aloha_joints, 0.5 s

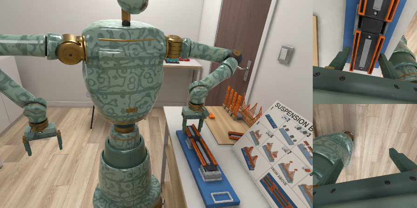R joints -6 101 -58 137 41 -47 85, 152 -398 790, 0 0 -100, 0 -100 0, 110. L joints 88 65 -117 136 84 -82 85, 302 262 846, 1 0 -100, -27 -96 0, 69. Torso joints 326. Base. Camera 965 -249 1376, -81 38 -44, 40 92 5
[1.542, 1.143, -2.039, 2.373, 1.464, -1.429, 1.481, 0.62, -0.101, 1.757, -1.011, 2.397, 0.722, -0.818, 1.483, 1.00, 0.326, 0.000, 0.000, 0.000]

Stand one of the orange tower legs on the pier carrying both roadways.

[1.649, 1.474, -2.007, 2.489, 1.609, -1.522, 1.239, 0.62, -0.101, 1.756, -1.011, 2.396, 0.722, -0.817, 1.482, 1.00, 0.326, 0.000, 0.000, 0.000]
